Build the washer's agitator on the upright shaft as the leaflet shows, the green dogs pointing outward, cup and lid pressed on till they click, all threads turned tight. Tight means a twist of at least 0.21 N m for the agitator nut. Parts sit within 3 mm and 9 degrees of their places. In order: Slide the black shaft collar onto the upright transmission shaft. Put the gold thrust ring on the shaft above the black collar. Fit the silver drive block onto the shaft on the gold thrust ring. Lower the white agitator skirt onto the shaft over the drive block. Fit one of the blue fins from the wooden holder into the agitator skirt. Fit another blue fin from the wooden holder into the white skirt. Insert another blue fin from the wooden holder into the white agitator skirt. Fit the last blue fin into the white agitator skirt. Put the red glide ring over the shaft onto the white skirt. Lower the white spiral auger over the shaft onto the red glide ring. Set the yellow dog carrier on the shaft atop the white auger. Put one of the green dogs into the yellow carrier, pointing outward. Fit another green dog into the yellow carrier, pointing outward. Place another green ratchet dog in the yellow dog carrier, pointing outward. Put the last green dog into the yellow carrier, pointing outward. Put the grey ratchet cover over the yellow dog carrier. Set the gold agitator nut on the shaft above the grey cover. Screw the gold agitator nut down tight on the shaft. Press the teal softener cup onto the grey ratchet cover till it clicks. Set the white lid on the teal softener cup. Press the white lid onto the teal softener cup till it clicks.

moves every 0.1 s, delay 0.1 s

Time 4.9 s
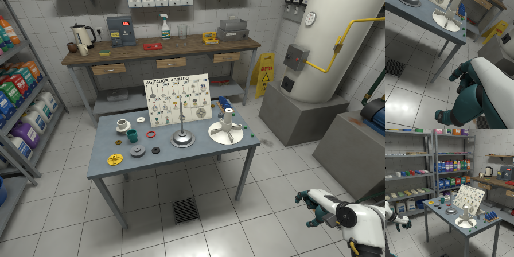C540 R593651318483598505494493600041t515508624i515585625m506544574r490540566l479539560e575626221 E518540

R499483500e501484499
R499474500e501476500
R499472500e501474500
R499474500e501475500
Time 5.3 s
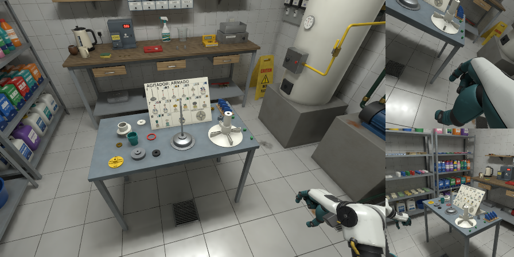C540 R593650319483598506494493600041t515508624i515585625m506544574r490540566l479539560e575627222 E518540

R499480500e500476499
R499489500e499484498
hold
hold
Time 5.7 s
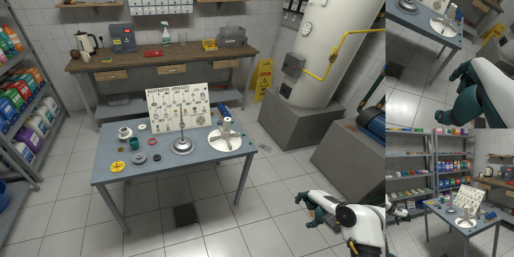C540 R593651319483598506494493600041t515508624i515585625m506544574r490540566l479539560e575627222 E518540

hold
hold
hold
B501500502
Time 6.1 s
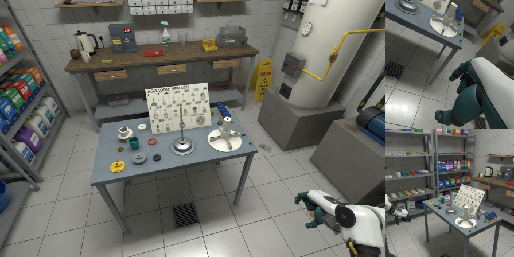C540 R593651319483598505494493600041t515508624i515585625m506544574r490540566l479539560e574626222 E518540

B505502509
B512504520
B519507533
B524510544
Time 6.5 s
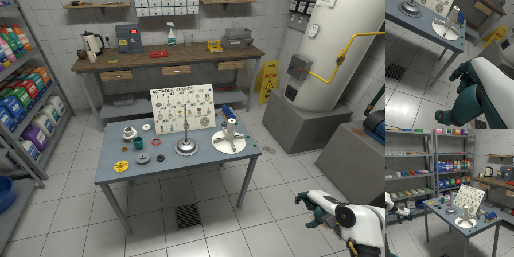C539 R593651320483598506494493600041t515508624i515585625m506544574r490540566l479539560e574626222 E518540

B530513554
B535515562
B539516570
B542518576
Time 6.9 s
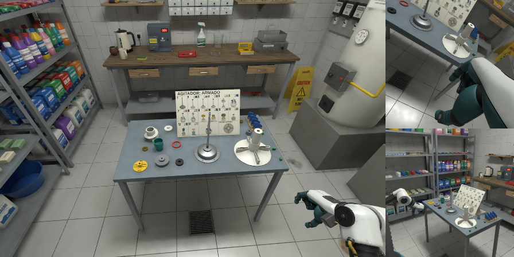C540 R593651320483598506494493600041t515508624i515585625m506544574r490540566l479539560e574626219 E518540

B545519580
B546520582
B546520584
B545520582
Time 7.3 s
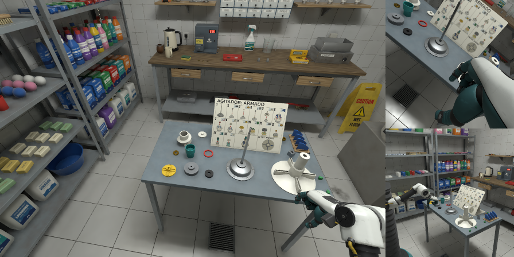C540 R593651319483598505494493600041t515508624i515585625m506544574r490540566l479539560e573626218 E518540

B544519580
B541518575
B538516568
B533514560
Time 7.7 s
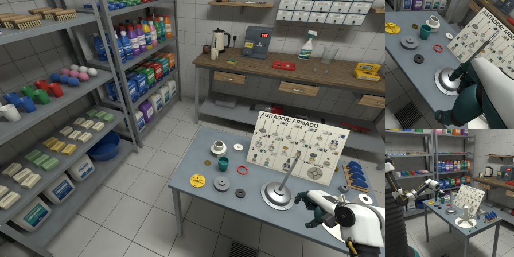C540 R593651319483598505494494600041t515508624i515585625m506544574r490540566l479539560e574626222 E518540

B528512551
B523510542
B518507531
B511504519
